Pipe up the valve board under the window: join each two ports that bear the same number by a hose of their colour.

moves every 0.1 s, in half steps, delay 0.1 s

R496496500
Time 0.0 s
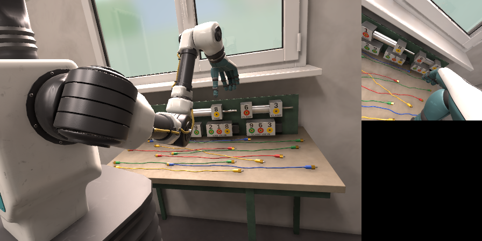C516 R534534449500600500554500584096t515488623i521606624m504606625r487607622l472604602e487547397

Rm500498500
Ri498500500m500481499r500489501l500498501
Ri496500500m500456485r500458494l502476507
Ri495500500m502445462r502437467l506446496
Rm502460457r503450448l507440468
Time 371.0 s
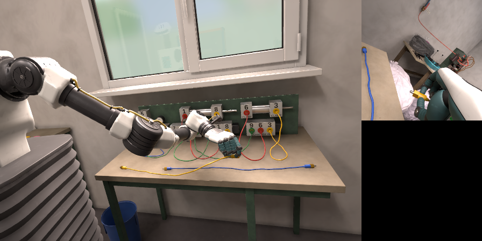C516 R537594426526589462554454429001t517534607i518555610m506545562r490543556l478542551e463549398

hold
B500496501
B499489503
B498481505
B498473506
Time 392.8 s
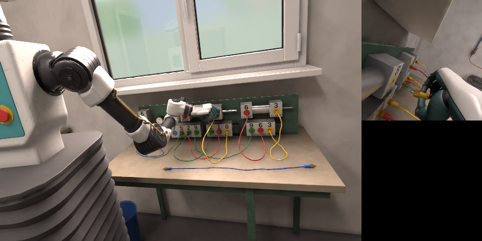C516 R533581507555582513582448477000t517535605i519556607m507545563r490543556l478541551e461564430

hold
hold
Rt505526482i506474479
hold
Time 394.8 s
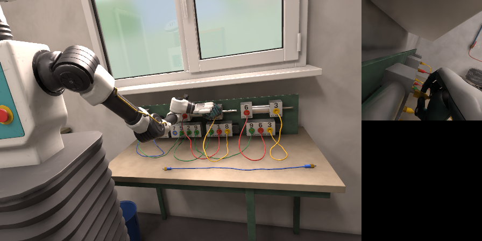C516 R536581516556581516581450468000t517535605i519556607m507545563r490543556l478541551e459558441

R498494504
hold
hold
R498496506502502500500
R497494512506508498500
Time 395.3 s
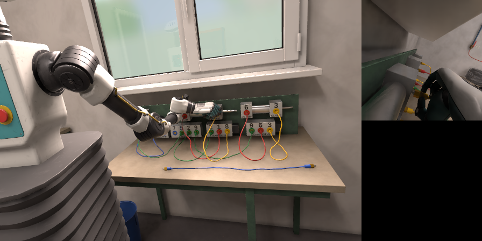C516 R537581517557581516581450468000t517536605i519556607m507545563r490543556l478541551e459558442

R497494516508512498500
R497492520508514498500
R497492520508512498500
R497492522508512496500
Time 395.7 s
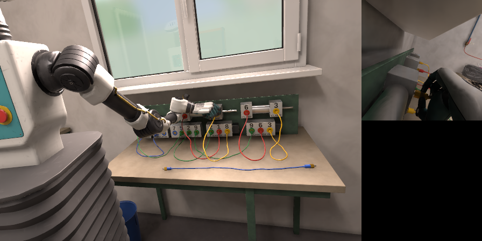C516 R536581517558580515578451462000t516536605i519557607m507545563r490543556l478541551e458555447

R499492524508510496500
R499492526506508498500
R499492526506506500500
R497492526504504500500
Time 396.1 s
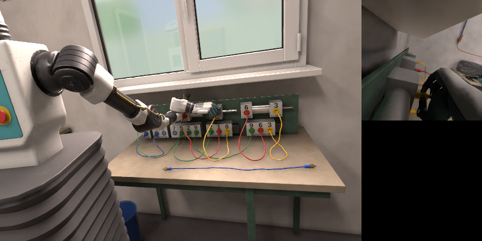C516 R537581518561578513573451452000t513536605i519557607m507545563r490543556l478541551e457551451

R497490524
R497490524502500498500
R495488524
R495490524
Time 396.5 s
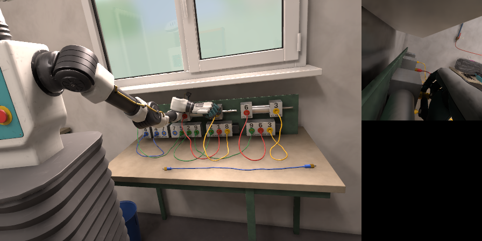C516 R537581520561578513572452449000t511537604i519557608m507545563r490543556l478541551e457548454

hold
hold
hold
R495490516496490502500
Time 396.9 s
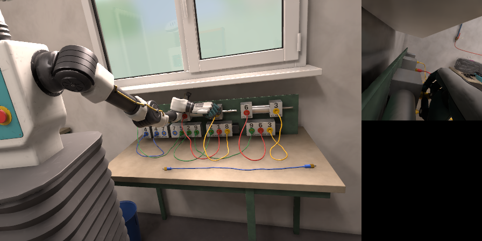C516 R537581520562578513571452449000t510538604i519557608m507545563r490543556l478541551e456548455

R495490512494484504500
R496490506492480504500
R496490504490480502500
R496492500490480502500
